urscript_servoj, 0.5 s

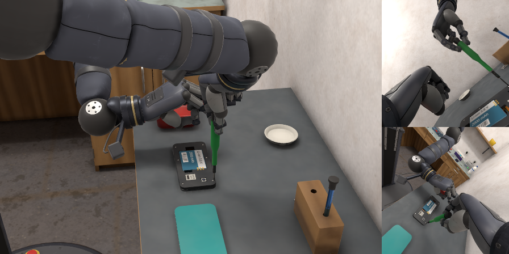R joints 68 42 -93 79 120 -60 -91, 500 -156 1019, 4 6 -100, -36 93 4, 1, tips 13 38 124, 15 62 125, 7 45 62, -10 43 56, -21 40 52. L joints 21 -2 -84 60 -76 -89 106, 489 -36 961, 83 26 -49, -51 2 -86, 0, tips 21 -44 81, 17 -48 124, 6 -44 74, -10 -40 66, -23 -38 60. Torso joints 920. Base. Camera 509 -868 1489, -6 83 -56, 100 7 -1
servoj([1.1903, 0.7288, -1.6315, 1.3761, 2.0868, -1.0405, -1.5904]) # right
rq_move(253) # right
set_thumb([0.013, 0.038, 0.124]) # right
set_index([0.015, 0.062, 0.125]) # right
set_middle([0.007, 0.045, 0.062]) # right
set_ring([-0.010, 0.043, 0.056]) # right
set_little([-0.021, 0.040, 0.052]) # right
servoj([0.3603, -0.0349, -1.4649, 1.0475, -1.3280, -1.5457, 1.8477]) # left
rq_move(255) # left
set_thumb([0.021, -0.044, 0.081]) # left
set_index([0.017, -0.048, 0.124]) # left
set_middle([0.006, -0.044, 0.074]) # left
set_ring([-0.010, -0.040, 0.066]) # left
set_little([-0.023, -0.038, 0.060]) # left
set_torso([0.920])
set_base([0.000, 0.000, 0.0000])

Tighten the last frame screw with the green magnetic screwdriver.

servoj([1.1915, 0.8314, -1.6864, 1.5426, 1.9898, -0.7507, -1.2394]) # right
rq_move(255) # right
set_thumb([0.017, 0.056, 0.117]) # right
set_index([0.018, 0.043, 0.118]) # right
set_middle([0.007, 0.044, 0.063]) # right
set_ring([-0.010, 0.042, 0.057]) # right
set_little([-0.020, 0.040, 0.053]) # right
servoj([0.3613, -0.0364, -1.4642, 1.0426, -1.3270, -1.5441, 1.8503]) # left
set_index([0.017, -0.048, 0.125]) # left
set_middle([0.006, -0.044, 0.075]) # left
set_base([0.000, 0.000, -0.0002])
